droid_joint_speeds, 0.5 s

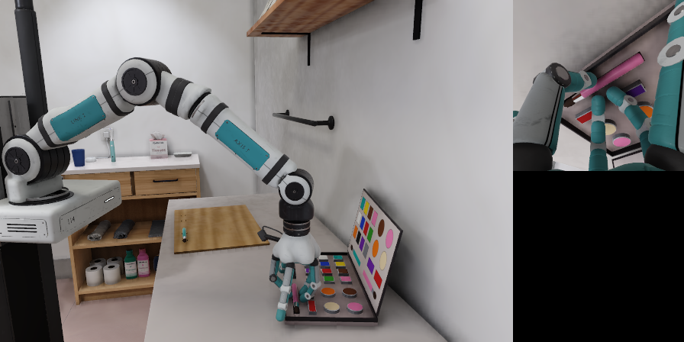R joints 5 54 75 0 50 -8, 707 -59 25, 0 0 -100, 100 4 0, 20, tips 0 -17 144, 104 -34 137, 11 15 146, -11 15 146, -108 -35 134. Torso joints 663. Base. Camera 717 -851 474, -12 97 -20, 99 12 -2

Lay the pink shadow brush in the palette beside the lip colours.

[0.00, -0.07, 0.02, 0.00, 0.05, -0.05, 0.85, 0.000, 0.005, 0.001, 0.001, 0.000, -0.001, -0.002, -0.004, -0.001, -0.001, 0.003, 0.001, -0.001, -0.001, -0.001, 0.000, 0.000, 0.000, 0.000]
